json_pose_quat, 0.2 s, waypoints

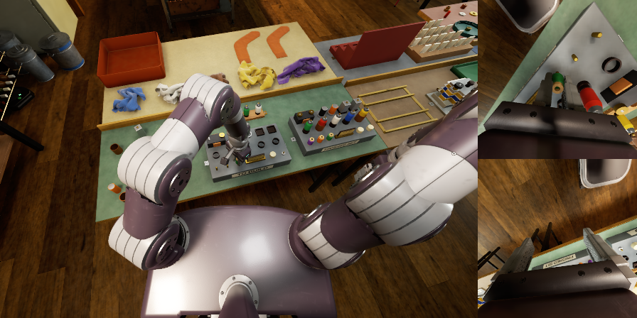R 263 -455 238, 1 -1 -100, 0 100 -1, 94. L 404 1 99, 1 1 -100, 71 71 1, 22. Base. Head 0 62. Camera 6 -2 863, 47 0 -88, 0 -100 0
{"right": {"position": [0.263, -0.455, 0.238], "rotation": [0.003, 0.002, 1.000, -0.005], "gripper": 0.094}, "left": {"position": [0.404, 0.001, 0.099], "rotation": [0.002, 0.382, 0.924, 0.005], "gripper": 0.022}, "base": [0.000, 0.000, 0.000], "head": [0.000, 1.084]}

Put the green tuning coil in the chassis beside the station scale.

{"left": {"position": [0.402, 0.002, 0.083], "rotation": [0.001, 0.382, 0.924, 0.004], "gripper": 0.000}, "head": [-0.002, 1.084]}
